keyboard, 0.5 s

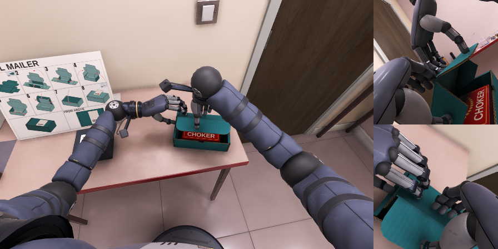R 37 501 382, -2 97 -24, 9 24 97, 52, tips 14 13 124, 21 80 126, 4 80 126, -13 81 121, -27 83 109. L -30 537 419, 74 66 8, -65 75 -11, 52, tips 16 -14 124, 22 -80 126, 4 -80 125, -12 -81 122, -27 -83 109. Base. Head 9 54. Camera 661, 0 81 58, 100 0 0

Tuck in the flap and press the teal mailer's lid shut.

R> a1 f9 s1 x1 L> d8 f55 w79 i7 q2 j22 x1 thumb -1 1 0 index -1 -2 0
